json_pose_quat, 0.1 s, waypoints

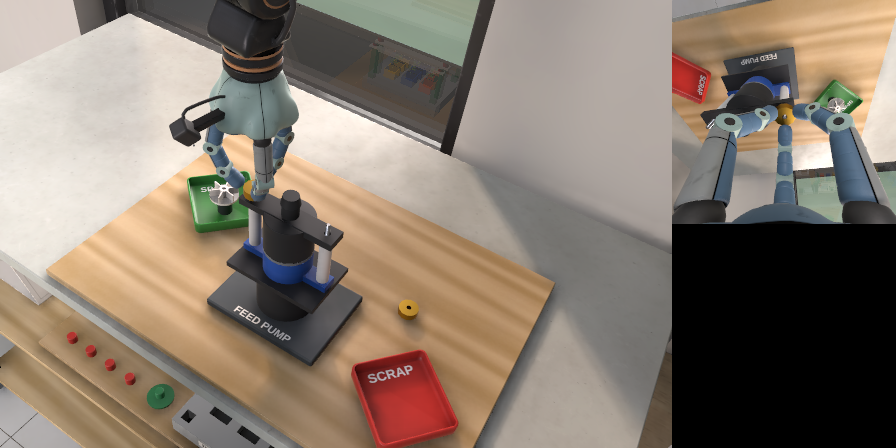R 450 -119 210, 1 0 -100, 73 68 1, 20, tips 0 -17 147, 18 10 148, -13 9 146. Camera -19 -392 689, 67 24 -71, 41 -91 9
{"arm": {"position": [0.450, -0.119, 0.210], "rotation": [0.006, 0.399, 0.917, 0.001], "gripper": 0.020, "thumb": [0.000, -0.017, 0.147], "index": [0.018, 0.010, 0.148], "middle": [-0.013, 0.009, 0.146]}}

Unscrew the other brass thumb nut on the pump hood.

{"arm": {"position": [0.452, -0.119, 0.205], "rotation": [0.005, 0.148, 0.989, -0.001], "gripper": 0.028, "index": [0.015, 0.008, 0.147], "middle": [-0.026, 0.019, 0.152]}}
